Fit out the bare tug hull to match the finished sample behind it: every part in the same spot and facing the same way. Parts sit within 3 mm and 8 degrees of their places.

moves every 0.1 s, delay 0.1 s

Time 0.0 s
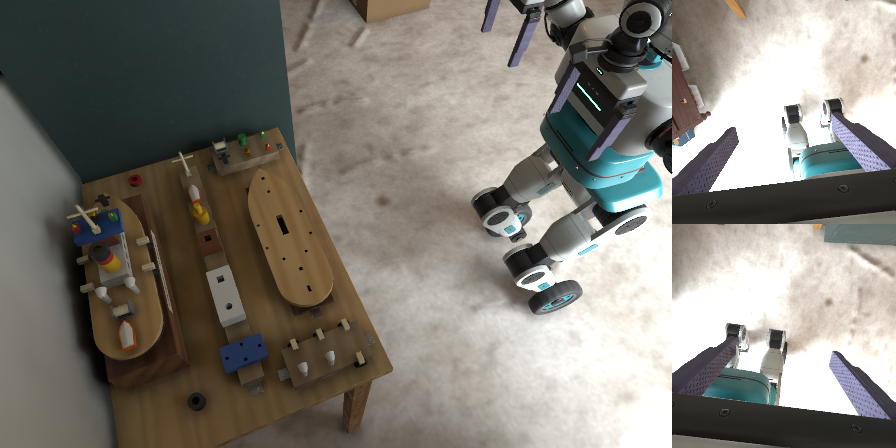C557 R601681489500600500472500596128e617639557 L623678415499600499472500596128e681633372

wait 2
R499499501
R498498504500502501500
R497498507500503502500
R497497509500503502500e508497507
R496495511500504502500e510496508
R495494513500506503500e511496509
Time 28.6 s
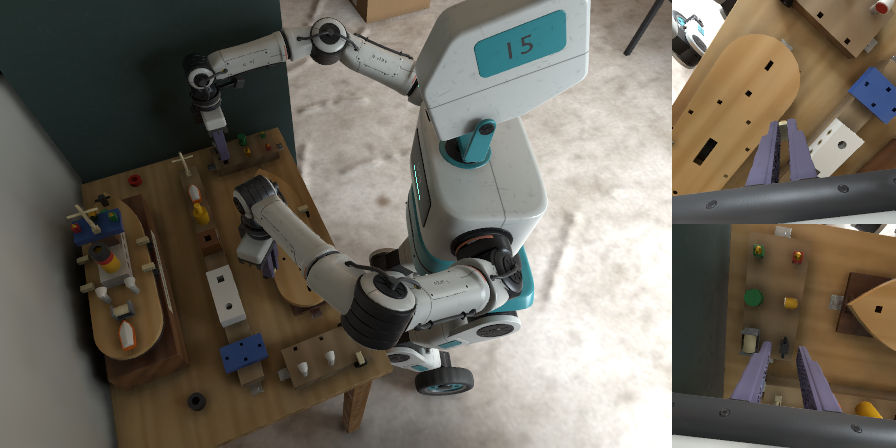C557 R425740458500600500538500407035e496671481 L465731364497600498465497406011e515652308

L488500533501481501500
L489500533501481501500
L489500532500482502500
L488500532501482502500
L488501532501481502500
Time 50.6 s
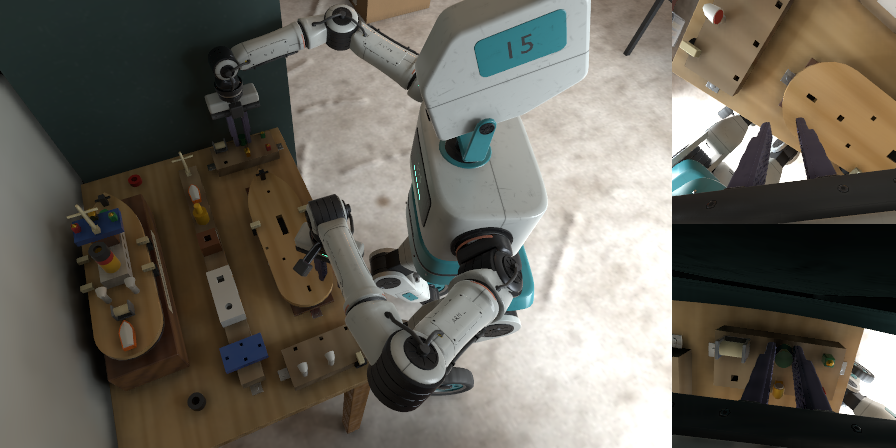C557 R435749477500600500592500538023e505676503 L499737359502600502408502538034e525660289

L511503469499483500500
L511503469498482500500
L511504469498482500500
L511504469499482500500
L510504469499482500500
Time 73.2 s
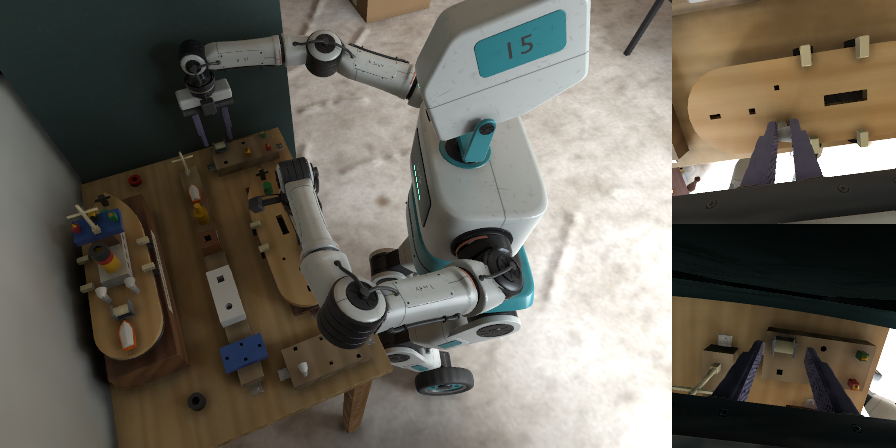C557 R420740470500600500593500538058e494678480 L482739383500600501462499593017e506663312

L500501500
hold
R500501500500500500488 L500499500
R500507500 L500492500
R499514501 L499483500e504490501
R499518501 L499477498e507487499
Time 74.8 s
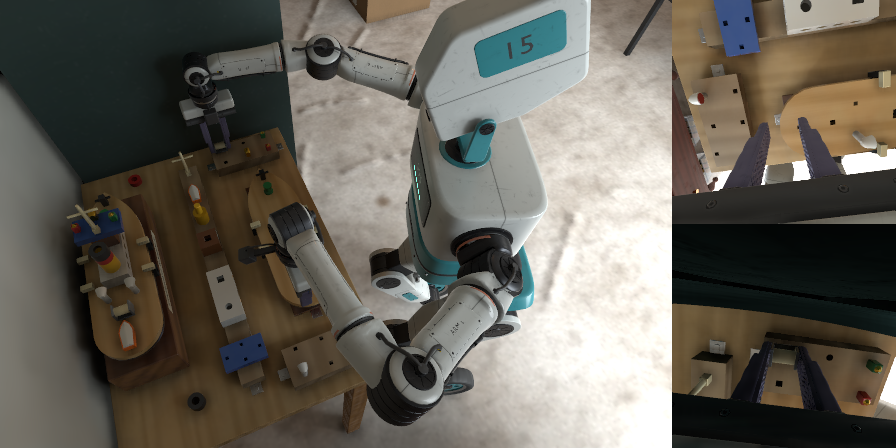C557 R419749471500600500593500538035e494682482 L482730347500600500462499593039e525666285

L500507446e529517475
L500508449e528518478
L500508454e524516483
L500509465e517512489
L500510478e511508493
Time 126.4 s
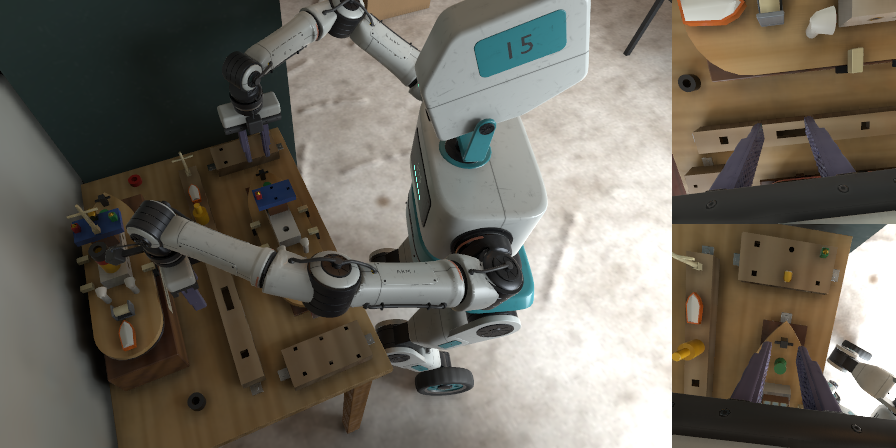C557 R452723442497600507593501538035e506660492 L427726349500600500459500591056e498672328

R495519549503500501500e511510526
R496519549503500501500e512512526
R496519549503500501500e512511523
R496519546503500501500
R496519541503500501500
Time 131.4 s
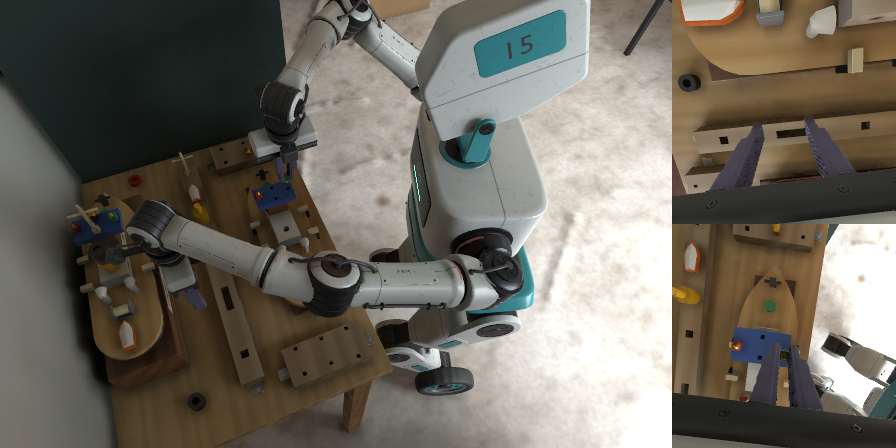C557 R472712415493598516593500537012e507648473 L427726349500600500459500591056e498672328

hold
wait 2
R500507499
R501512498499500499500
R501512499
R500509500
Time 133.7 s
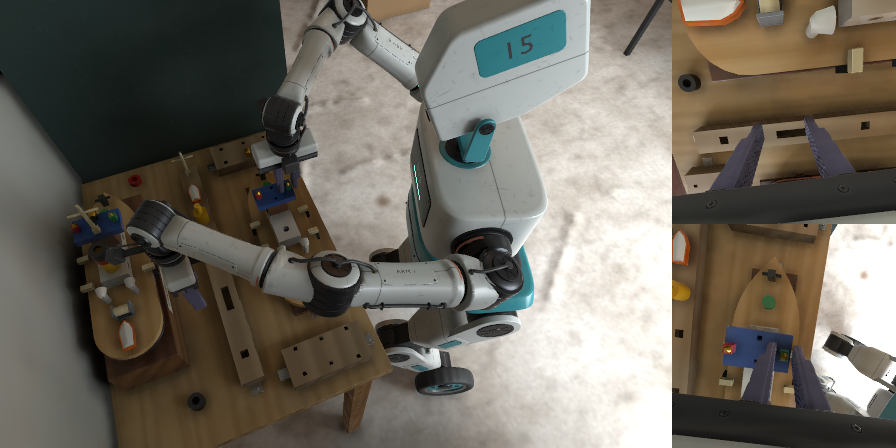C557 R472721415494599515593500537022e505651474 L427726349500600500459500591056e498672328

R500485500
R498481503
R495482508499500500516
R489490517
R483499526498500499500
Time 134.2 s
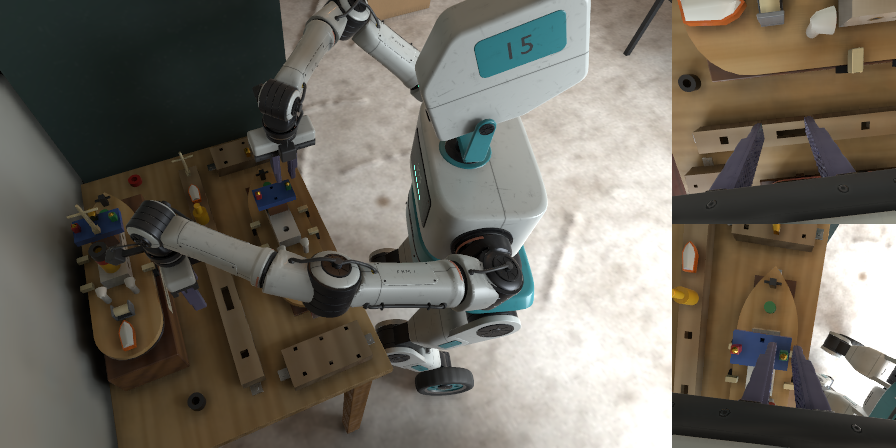C557 R471713417494599514593500537022e506649475 L427726349500600500459500591056e498672328

R478509534497500498500e501509525
R475515539497500499500
R473518541497500499500
R473519541497500499500
R473519541497500499500
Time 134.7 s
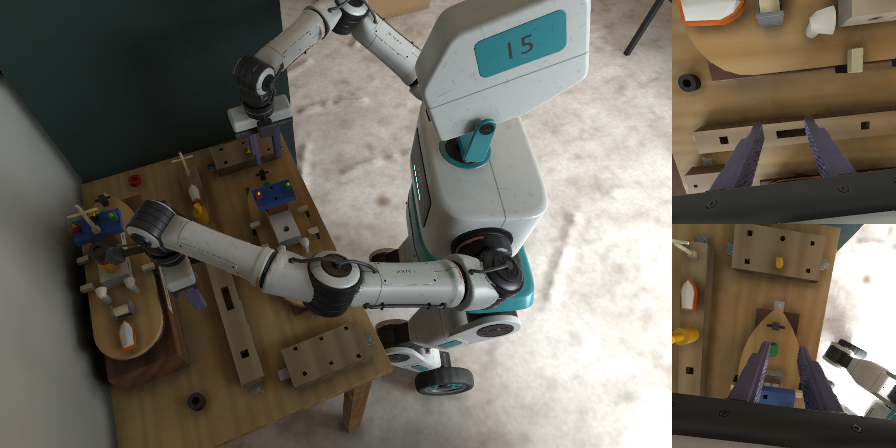C557 R458719437497600509593500537038e506655488 L427726349500600500459500591056e498672328

R474519541497500499500
R474521540497500499500
R475524539497500499500
R477527535498500500500
R481528529498500500500e498514507
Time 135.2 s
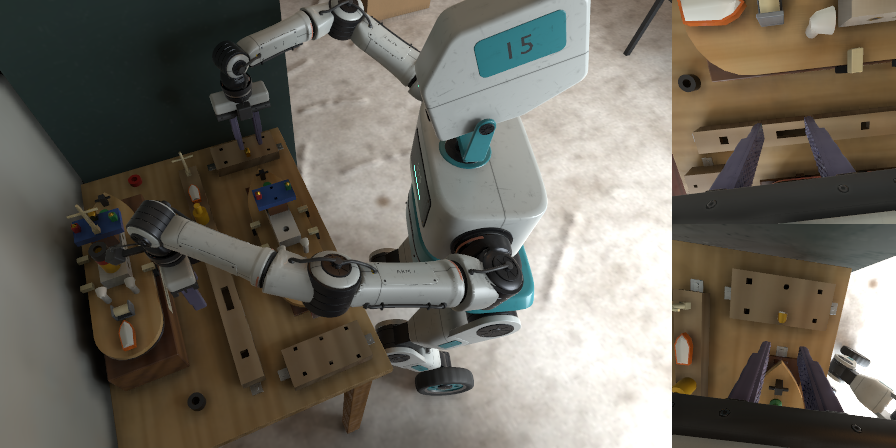C557 R444731458500600502593499537038e506666499 L427726349500600500459500591056e498672328

R488525518498500500500
R494519508
R498510502
R500503500500500500500
hold
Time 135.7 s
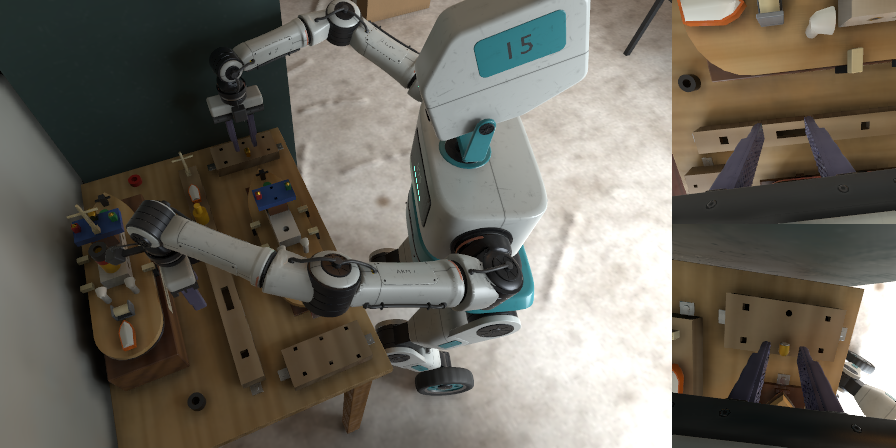C557 R439741465500600500593500537038e505672501 L427726349500600500459500591056e498672328

hold
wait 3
R500506500500499500488
R500513500
R500516500
R500515500
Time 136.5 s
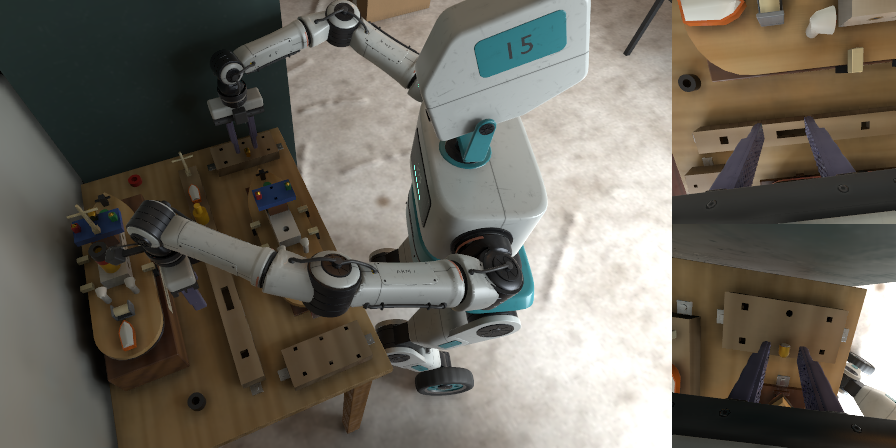C557 R439744465500600500592500538038e505673501 L427726349500600500459500591056e498672328

R500510500
R500506500
hold
hold
R500500500500500500474
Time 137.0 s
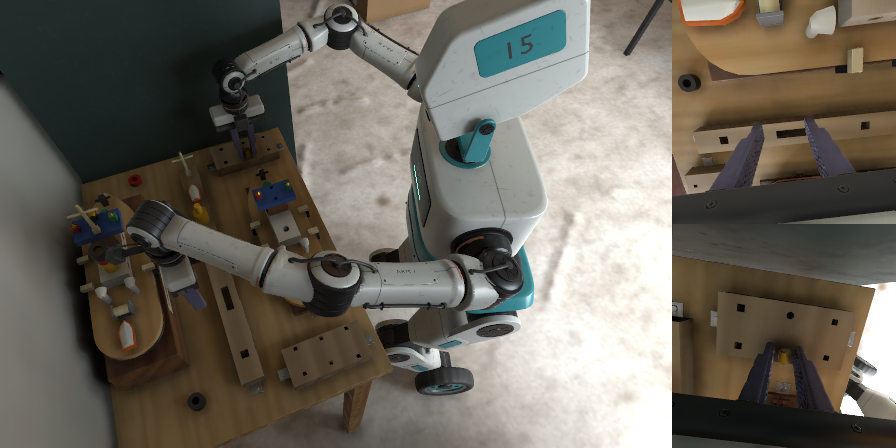C557 R439749465500600500592500538026e504675502 L427726349500600500459500591056e498672328

hold
hold
hold
hold
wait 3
R500492500
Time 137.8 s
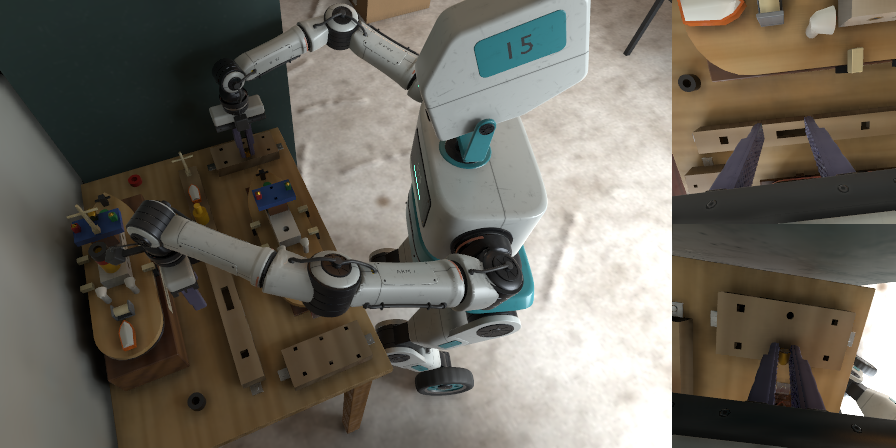C557 R439749465500600500592500538015e504675502 L427726349500600500459500591056e498672328

R501485499
R503479494
R506477487
R511475476
R515474467
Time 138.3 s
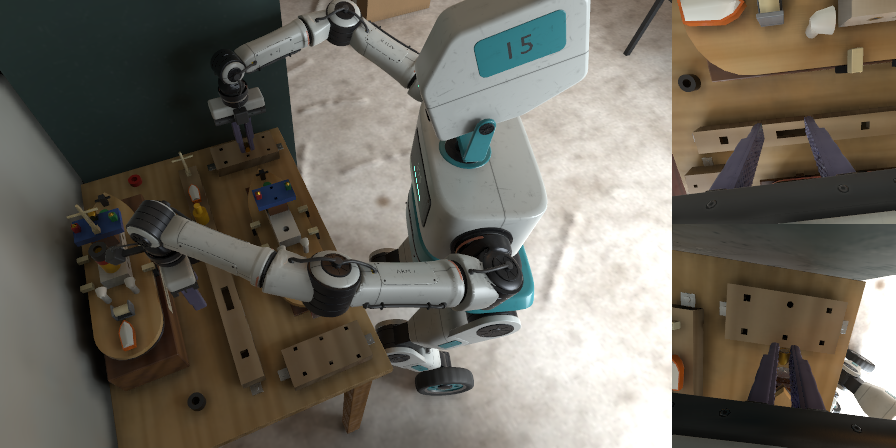C557 R441739461500600500592500538015e505672501 L427726349500600500459500591056e498672328

R517473461500501500500e499482486
R518474460e499481483
R519475460e499482482
R519474459
R519474459
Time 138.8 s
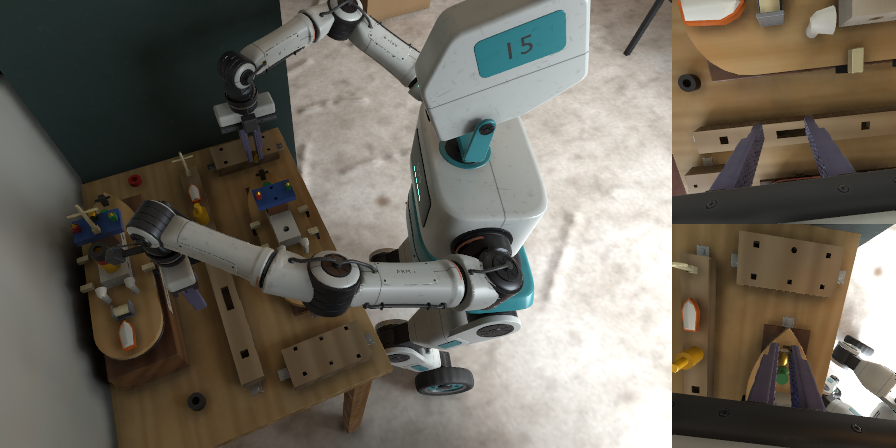C557 R451725440499600501593500537015e505662493 L427726349500600500459500591056e498672328

R519475459
R518477461
R516480465
R512488474
R508496483
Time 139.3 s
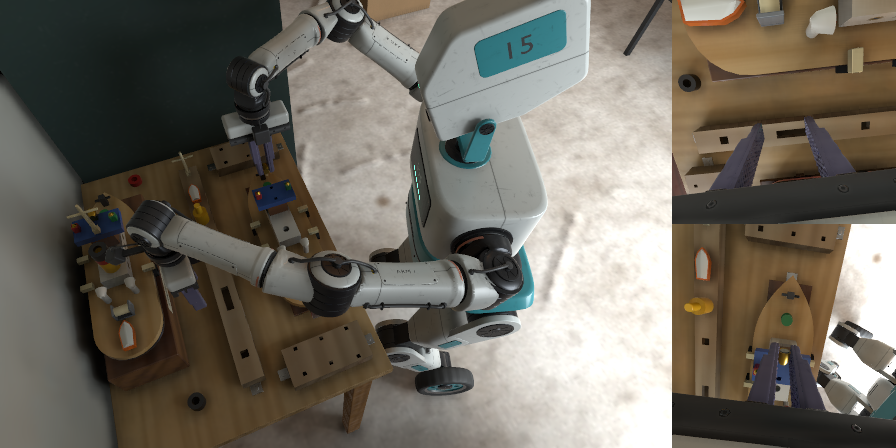C557 R461713419500600501593500537015e504655481 L427726349500600500459500591056e498672328

R504500491
hold
hold
hold
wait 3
R500502499
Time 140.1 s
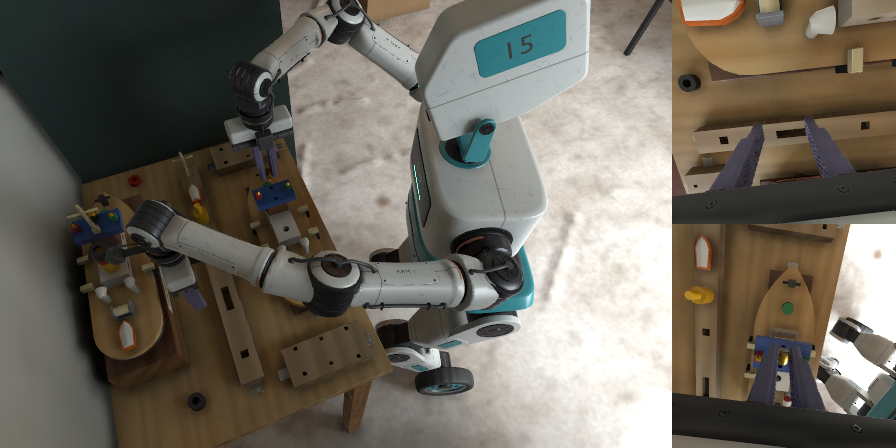C557 R462712416500600500593500537015e504654478 L427726349500600500459500591056e498672328

R501505497
R501508497500500499500
R500509498
R500508499e500500501
R500507500
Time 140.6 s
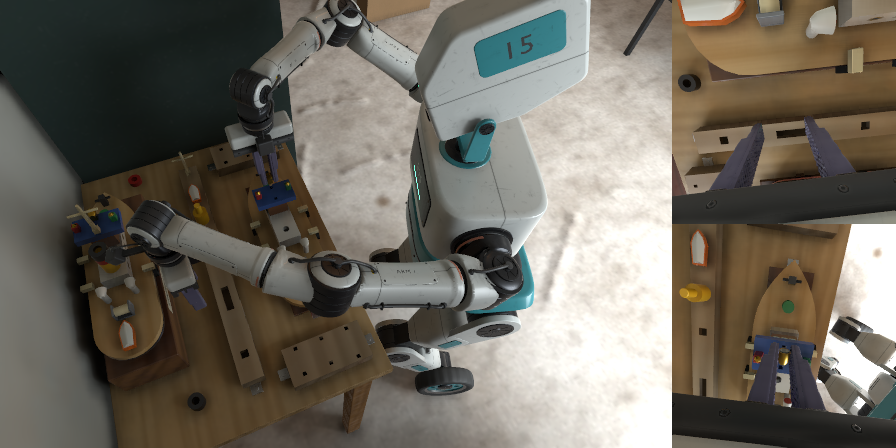C557 R462716415501600500593499537015e503655478 L427726349500600500459500591056e498672328

R500506500
R500506500
R500505500
R500505500
hold
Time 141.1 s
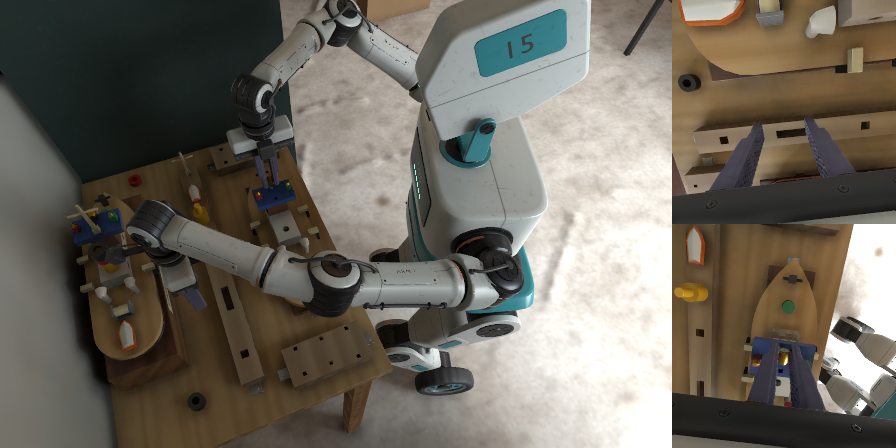C557 R462719415501600500593499537015e502656478 L427726349500600500459500591056e498671328

R500501500
hold
hold
R500503500
R500505500500500500510
hold
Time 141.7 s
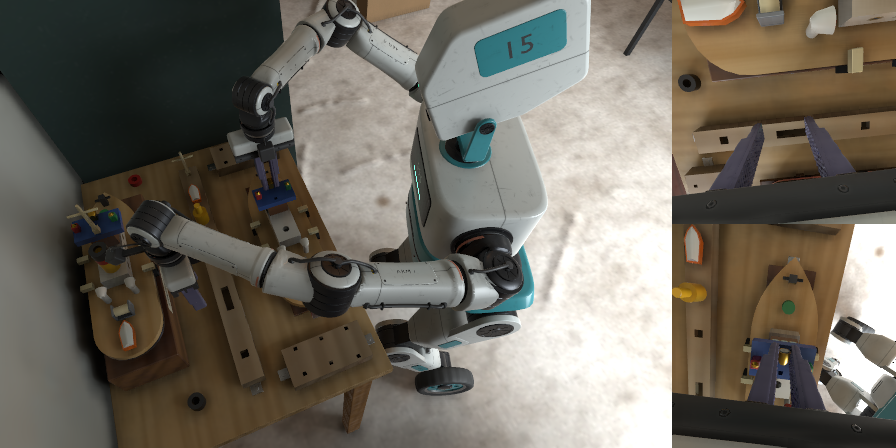C557 R462720415501600500593499537015e502656478 L427726349500600500459500591056e498671328

hold
hold
R500499500
R500493500
R500486501
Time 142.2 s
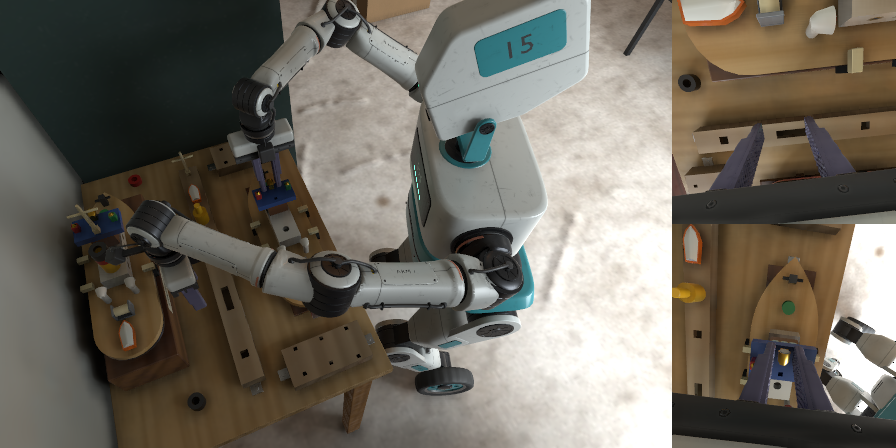C557 R462720415501600500593499537025e502657478 L427726349500600500459500591056e498671328

R499481503
R496480506500500500531
R490487515
R484495525
R478504534
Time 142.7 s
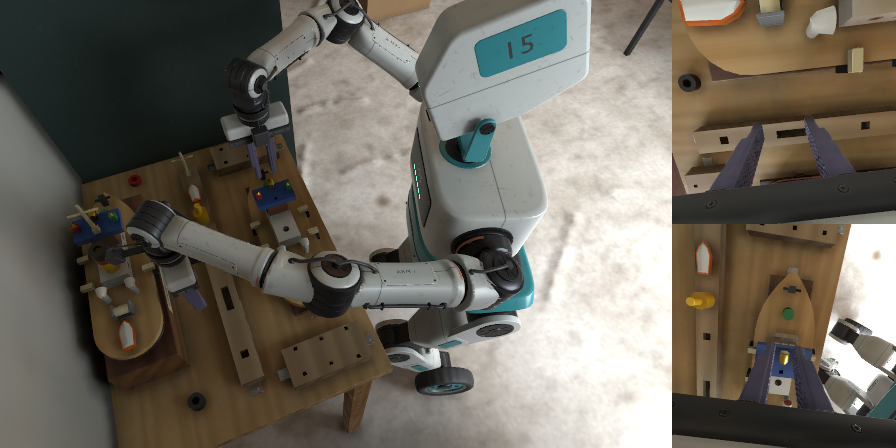C557 R459712420501600500593499537025e503654479 L427726349500600500459500591056e498671328

R475510539500499500500
R473515541e501510517
R474516541
R476518537
R479520532501499501500
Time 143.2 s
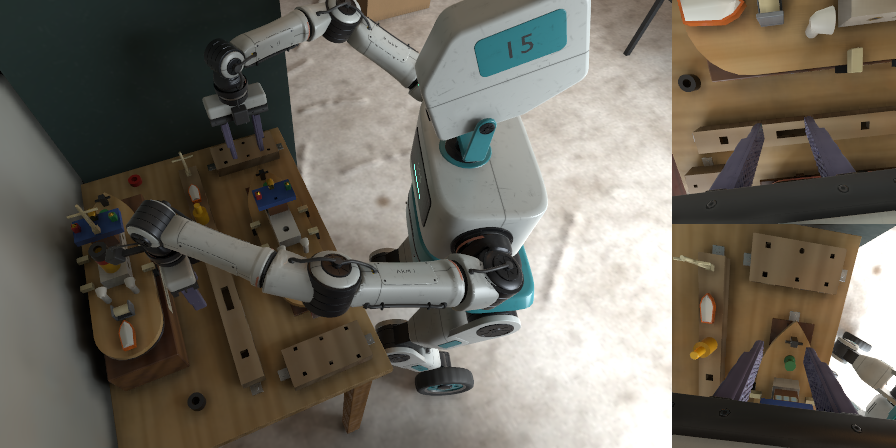C557 R446718441501600500592499538056e503660487 L427726349500600500459500591056e498671328

R486520521
R493516511
R497509504
R499503501
hold
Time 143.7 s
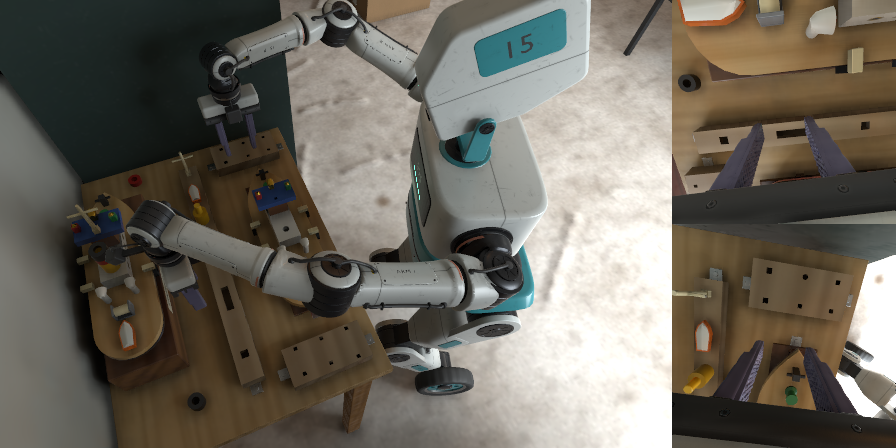C557 R440726449500600500592500539056e502665491 L427726349500600500459500591056e498671328

hold
B500500501
B504500509
B510500521
B512500526
L499501498 B508500518
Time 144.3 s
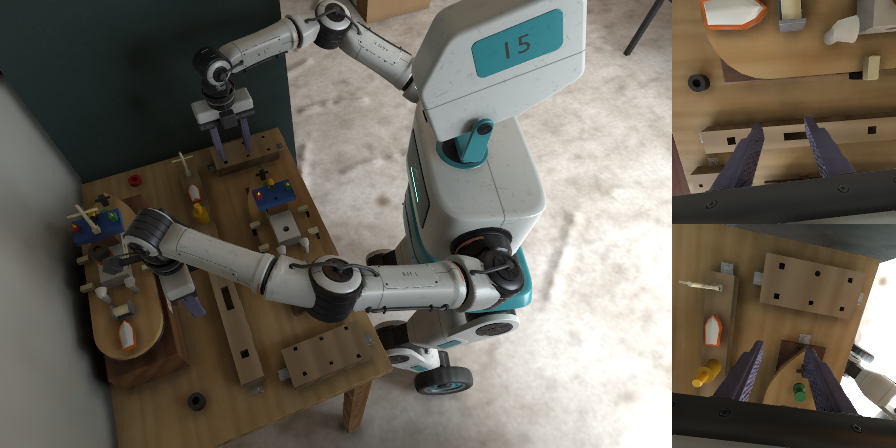C557 R437726445500600500591500542056e498665489 L427726345500600500456500590056e498671325

L501499501 B503500512
B500500520
L500500500 B501500537
R500500498 L500501497 B502500552
R500500498 L500501497500499500500 B503501561
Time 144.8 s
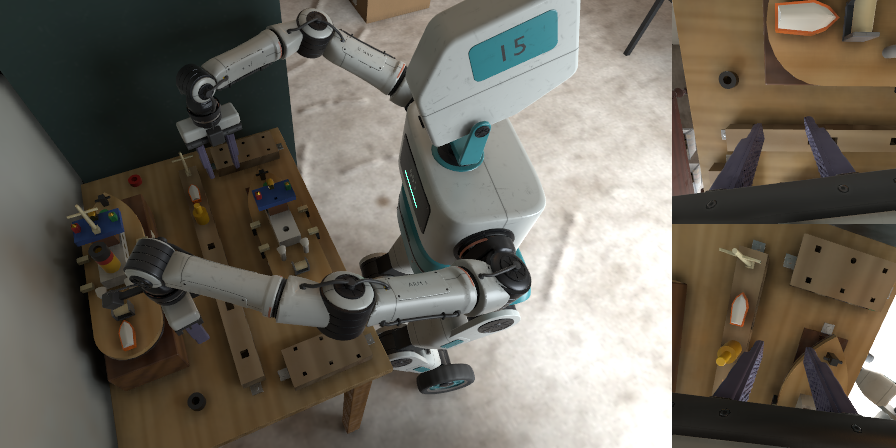C557 R431726429500600500586500551056e488665481 L432726328500600500446500584056e503671318

R500500499 B503501564
L501499499 B503500560
B502500550
L500499502 B501500535
B501500518
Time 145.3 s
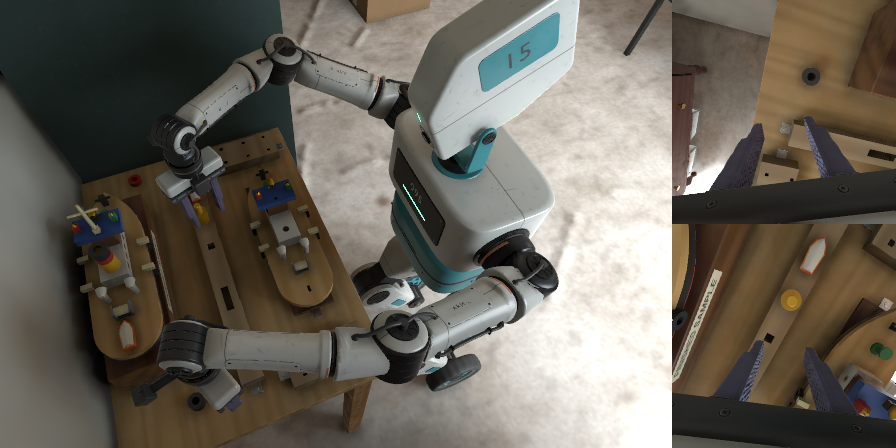C557 R427726396500600501573499569056e471665458 L450726297500600500429500570056e522671302

R500500501499500500500 L499500502
R499500502
hold
hold
hold
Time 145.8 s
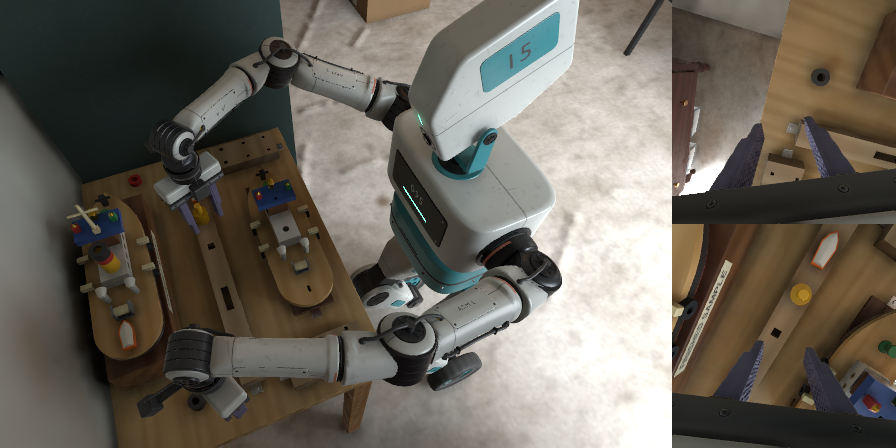C557 R427726394500600500572500570056e469665455 L451726296500600500428500569056e525671301

hold
R496501506500503500500
R492502512500508500500
R488503519500512500500
R484504524500515500500
R482505527500516500500
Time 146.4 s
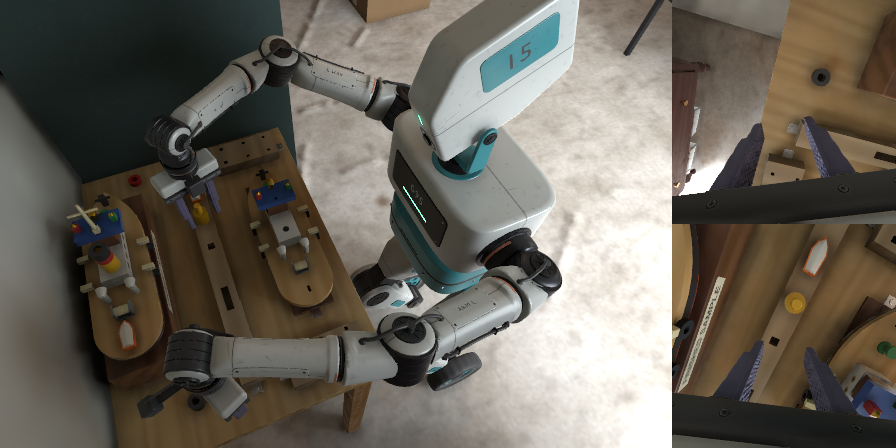C557 R424727398500600500578500562056e469666458 L451726295500600500428500569056e525671301

R483507526500516500500
R487508521500514500500
R491509514500510500500
R496506506500505500500
R499502501
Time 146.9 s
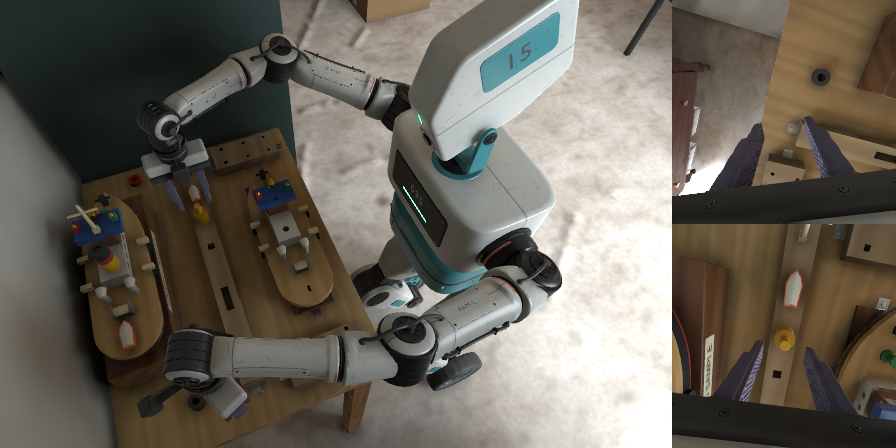C557 R416731410500600499592500539056e468669463 L451726295500600500428500569056e525671301

hold
hold
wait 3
R500510501501500500488
R501520501
R501525501500500500500
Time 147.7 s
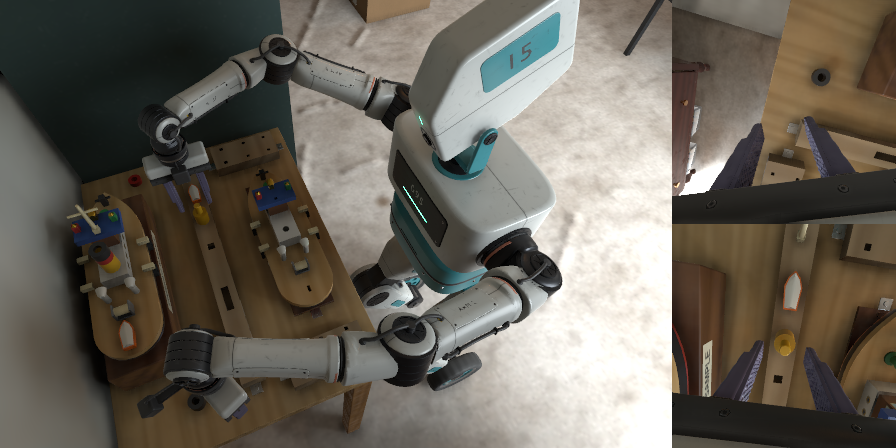C557 R416734410500600500592500538056e468670463 L451726295500600500428500569056e525671301

R500524501
R500524500
R500523500e499505501
R500515500e500502501
R500506500
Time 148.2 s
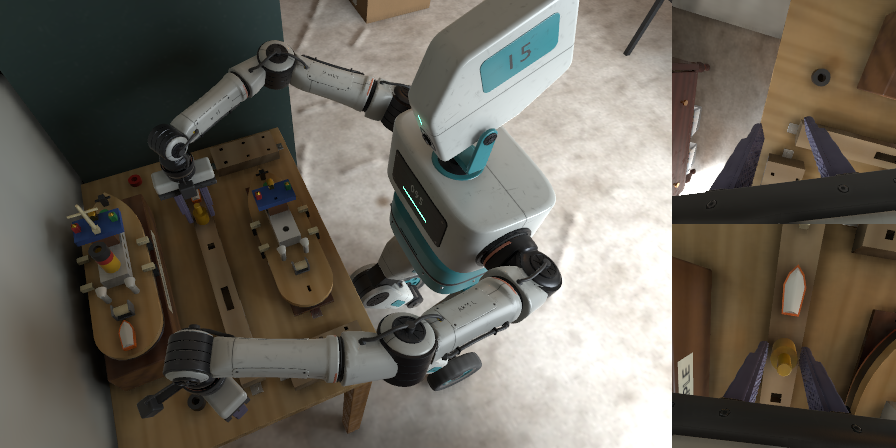C557 R416747411500600500592500538044e467674465 L451726295500600500428500569056e525671301

R500502500
hold
R500500500500500500460
R500500500500500500460
R500500500500500500460
hold
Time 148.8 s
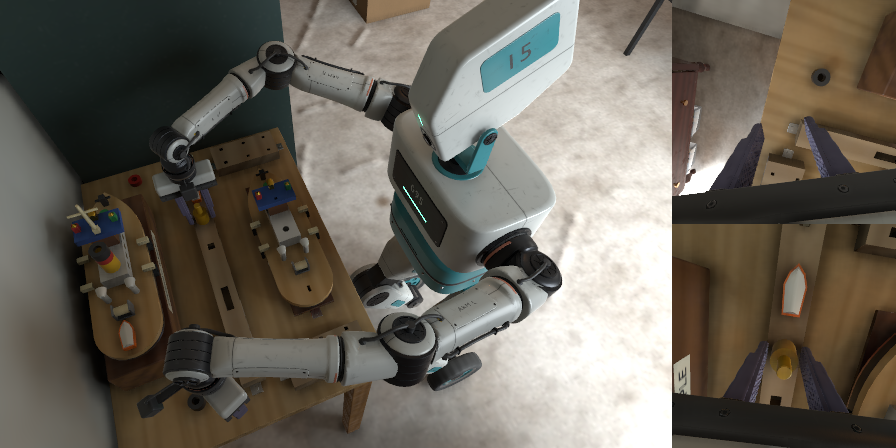C557 R416748411500600500592500538044e467675465 L451726295500600500428500569056e525671301

R500499500500500500490
R500499500500500500490
R500500500500500500490
R500500500
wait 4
R500492500
R500482500
R500470499
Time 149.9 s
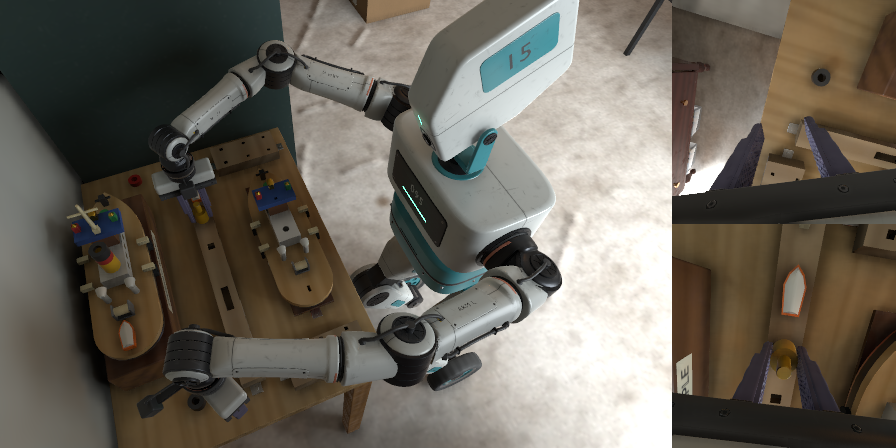C557 R416745411500600500592500538033e467674465 L451726295500600500428500569056e525671301

R502461499
R508456498
R516456496
R527460494
R535464492
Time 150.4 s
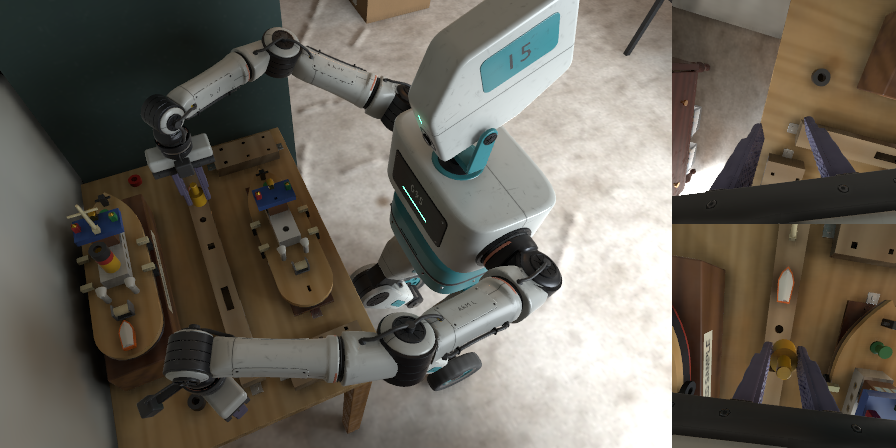C557 R421724409500600500592500538033e470666465 L451726295500600500428500569056e525671301

R542469490e512480509
R547475488
R550480487
R551484487
R551489487500501499500
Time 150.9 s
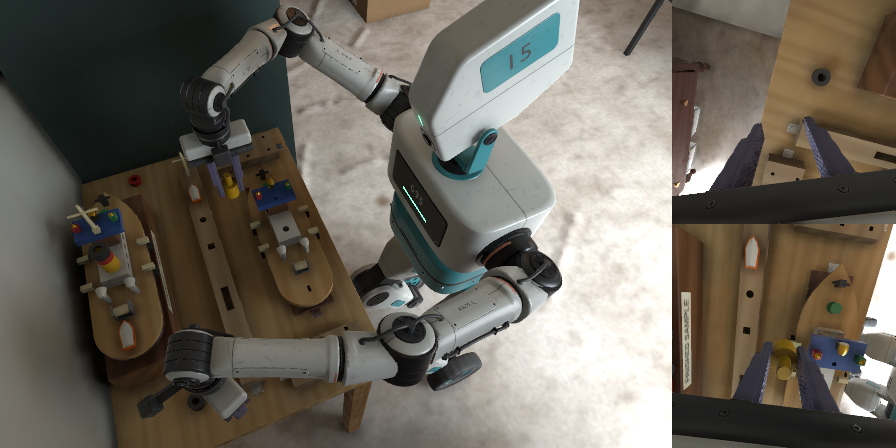C557 R442710404499600500592501538033e476657470 L451726295500600500428500569056e525671301

R549496488e508489502
R543507489e505492501
R534517491
R522527494
R512534497
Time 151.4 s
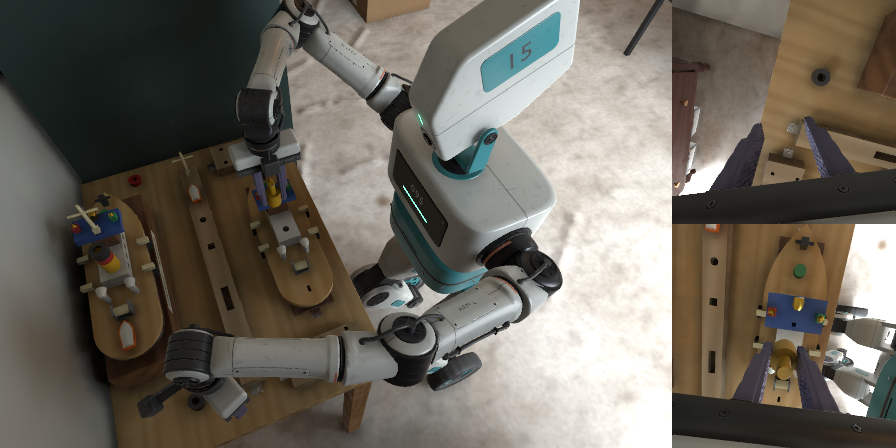C557 R467712398499600501593501538033e479652471 L451726296500600500428500569056e525671301

R505532499
R501524499
R500512500
R500504500
hold
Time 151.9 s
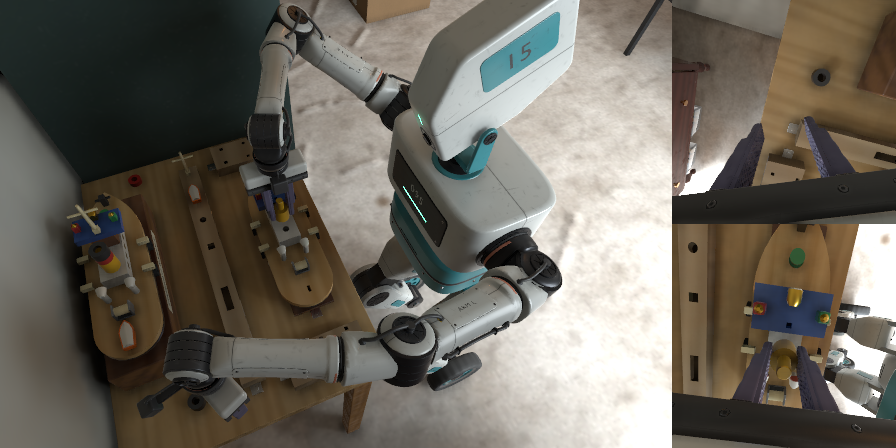C557 R470725397500600500593500538033e476657472 L451726295500600500428500569056e525671301

hold
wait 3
R502502495
R505504491
R504507491e499497491
R503508494
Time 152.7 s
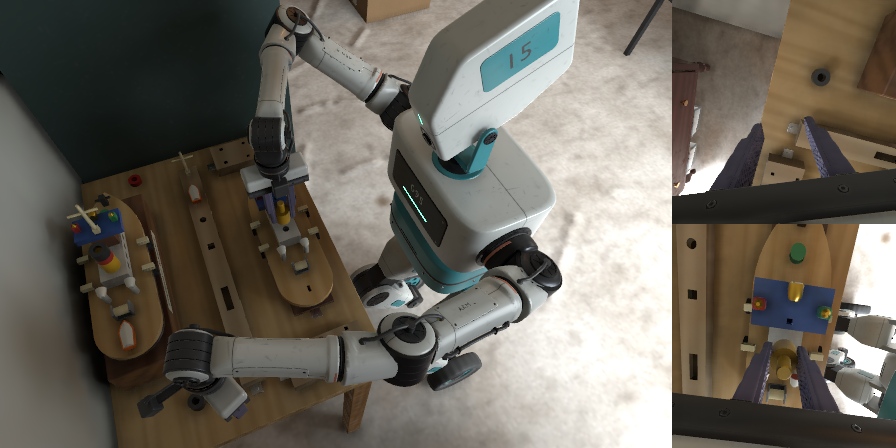C557 R470726395500600500593500537033e476657470 L451726295500600500428500569056e525671301

R501508498
R500508499
R500506500
R501505500
R501505500
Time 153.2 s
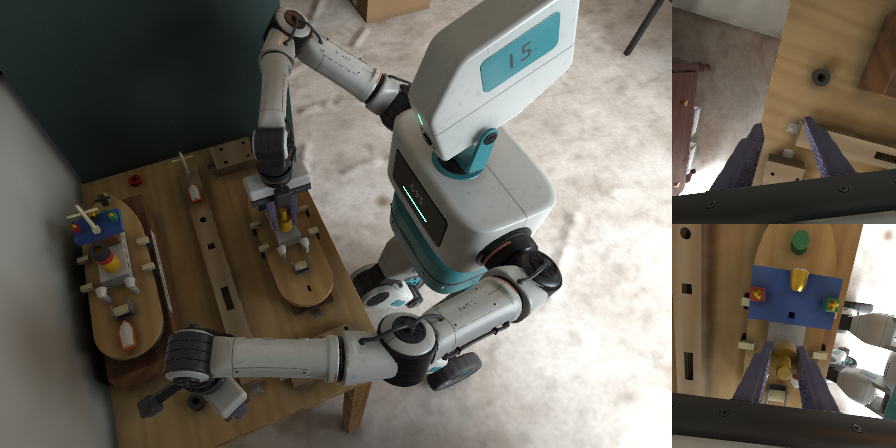C557 R471730394500600500593500538033e475657469 L451726295500600500428500569056e525671301

R500505500
R500504500
hold
hold
hold
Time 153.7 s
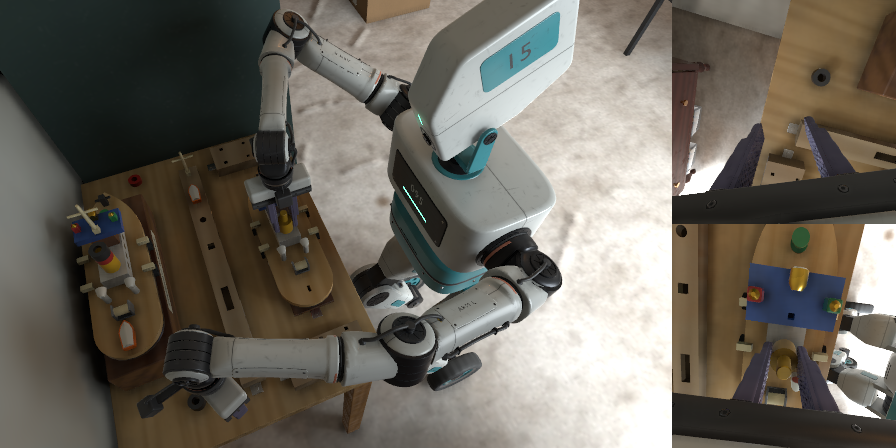C557 R471732394500600500593500538033e475658469 L451726295500600500428500569056e525671301

R500503500
R500505500500500500510
hold
R500501500
hold
hold
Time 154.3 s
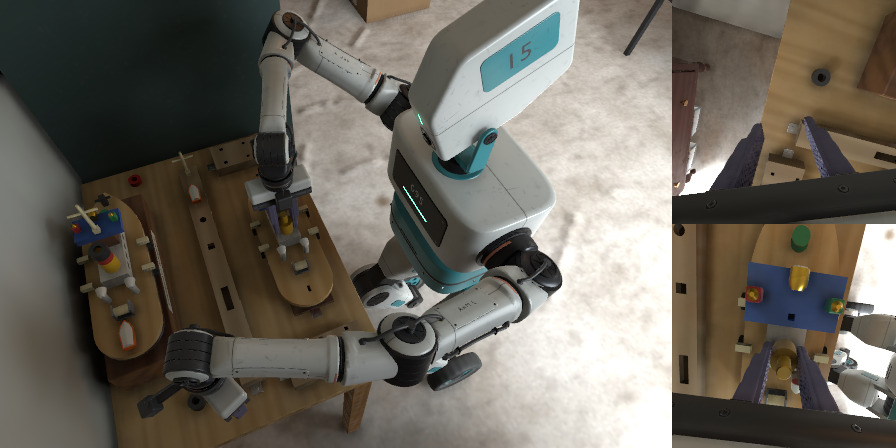C557 R471733394500600500593500538033e474658468 L451726295500600500428500569056e525671301

hold
R500498500
R500492500
R500483500
R500472500
